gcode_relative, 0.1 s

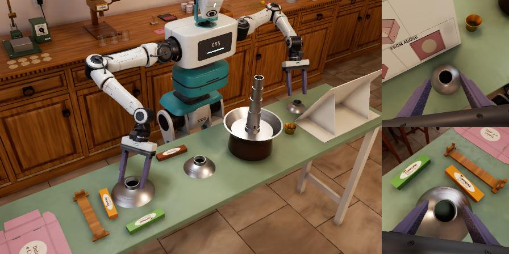R 404 -618 53, 26 -44 -86, -87 -50 0, 82. L 376 376 83, 43 -20 -88, -42 -91 0, 70. Base. Camera 1307 -1021 1017, -64 49 -59, 60 80 0

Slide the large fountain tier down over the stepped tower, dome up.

T1 G91 G1 X0.0 Y0.0 Z0.0 A0.0 B0.0 C0.0 S42.2
